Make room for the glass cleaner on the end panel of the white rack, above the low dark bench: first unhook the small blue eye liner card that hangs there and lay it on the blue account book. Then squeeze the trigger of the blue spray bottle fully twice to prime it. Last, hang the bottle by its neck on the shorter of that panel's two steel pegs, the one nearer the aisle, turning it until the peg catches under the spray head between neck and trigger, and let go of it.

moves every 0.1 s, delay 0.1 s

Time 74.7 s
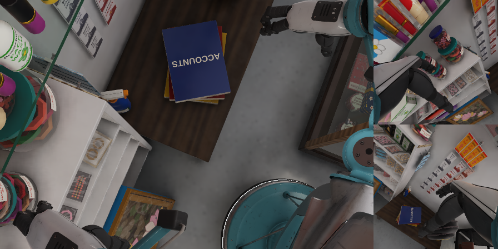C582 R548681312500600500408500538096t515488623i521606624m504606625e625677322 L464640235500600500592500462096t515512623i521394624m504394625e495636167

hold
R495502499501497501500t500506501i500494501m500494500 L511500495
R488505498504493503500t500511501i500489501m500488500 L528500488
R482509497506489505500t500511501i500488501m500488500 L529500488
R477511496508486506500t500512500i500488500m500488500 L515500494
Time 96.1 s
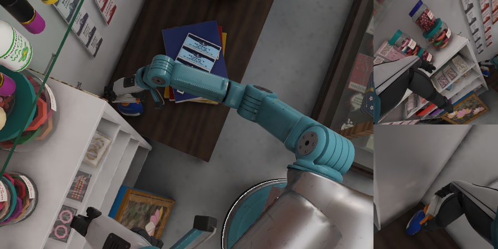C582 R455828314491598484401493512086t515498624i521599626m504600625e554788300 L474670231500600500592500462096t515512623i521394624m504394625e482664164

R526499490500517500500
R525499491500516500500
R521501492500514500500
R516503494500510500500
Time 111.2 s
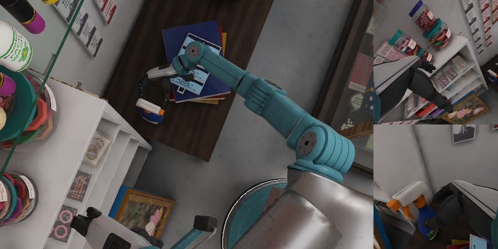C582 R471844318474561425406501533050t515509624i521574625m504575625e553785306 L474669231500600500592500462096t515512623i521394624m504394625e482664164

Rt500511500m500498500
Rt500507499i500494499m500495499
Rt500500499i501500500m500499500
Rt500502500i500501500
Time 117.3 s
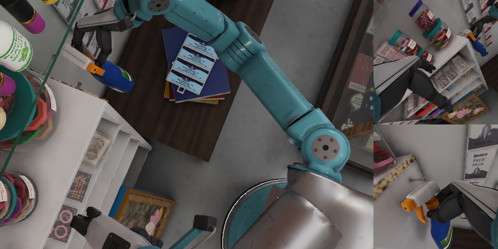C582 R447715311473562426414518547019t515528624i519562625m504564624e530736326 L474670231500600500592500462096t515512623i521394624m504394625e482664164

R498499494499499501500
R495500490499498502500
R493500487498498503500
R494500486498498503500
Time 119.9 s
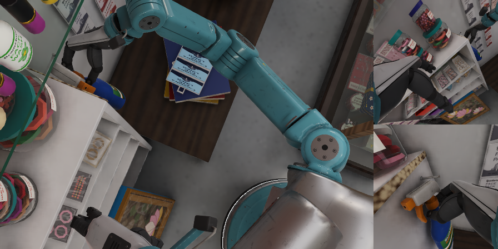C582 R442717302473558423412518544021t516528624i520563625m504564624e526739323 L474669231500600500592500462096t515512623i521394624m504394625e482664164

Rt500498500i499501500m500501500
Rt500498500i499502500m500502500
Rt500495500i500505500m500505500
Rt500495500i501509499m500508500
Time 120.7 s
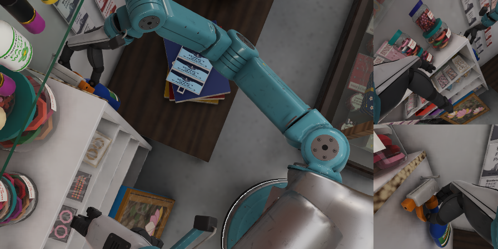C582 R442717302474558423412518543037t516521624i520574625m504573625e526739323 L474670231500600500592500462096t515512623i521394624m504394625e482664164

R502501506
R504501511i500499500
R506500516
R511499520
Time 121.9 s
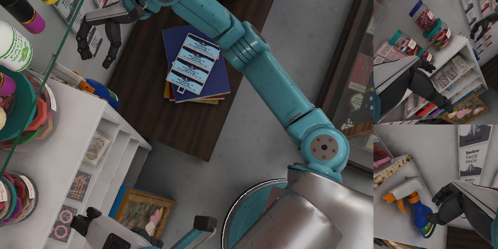C582 R451717315474558423412518543036t516521624i521572625m504572626e533739328 L474669231500600500592500462096t515512623i521394624m504394625e482664164

R506499504t499492500i500508500m500508500
R514499509t500487500i500513500m500513500
R521499514t500483500i500516500m500517500
R525499517t500482500i500518500m500518499
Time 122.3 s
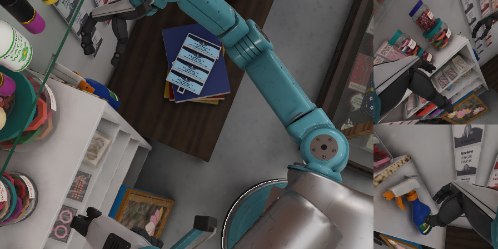C582 R456717318473558423412518544060t515510624i521584625m504584626e537739330 L474669231500600500592500462096t515512623i521394624m504394625e482664164

R527498518t500482500i500518500m500518500
R528498518t500484499i500513500m500516500
R527499517i500509499
R527499517t500495499
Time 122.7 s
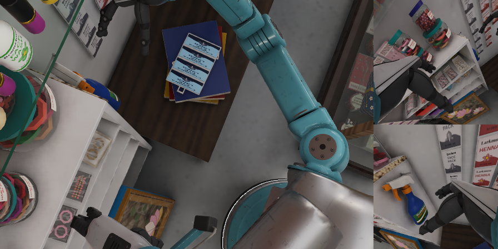C582 R468716326473558423412517544096t515490624i521603625m504605626e545740333 L474669231500600500592500462096t515512623i521394624m504394625e482664164

R523499515
R517499511
R509499506
hold
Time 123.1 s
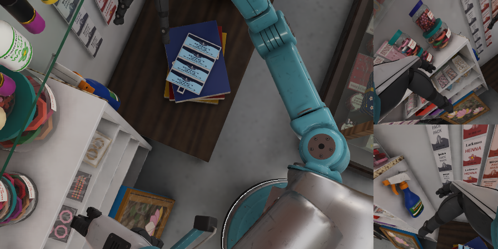C582 R476715331474558423412518544096t515488623i521606624m504606626e551740335 L474669231500600500592500462096t515512623i521394624m504394625e482664164

hold
R500500500
hold
hold
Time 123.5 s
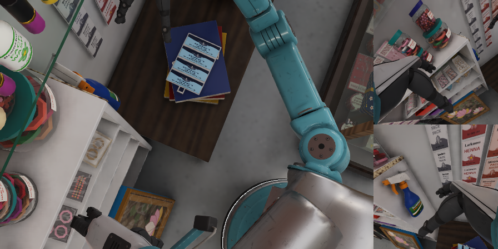C582 R476715331474558423412518543096t515488623i521606624m504606626e551740335 L474669231500600500592500462096t515512623i521394624m504394625e482664164

hold
hold
hold
hold
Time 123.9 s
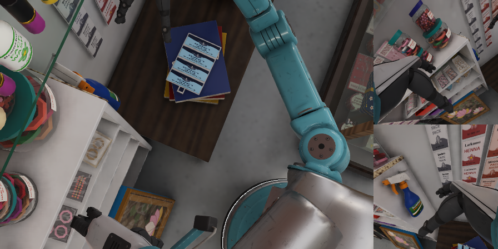C582 R476715331474558423412518543096t515488623i521606624m504606626e551740335 L474669231500600500592500462096t515512623i521394624m504394625e482664164

done
